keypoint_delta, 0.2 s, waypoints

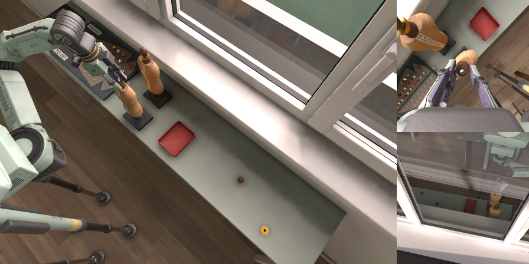R -297 721 508, 22 97 1, 0 1 -100, 30. Base. Camera 1006, -2 92 40, 100 2 0

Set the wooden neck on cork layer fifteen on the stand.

R500500500501500506501500494 B500500500
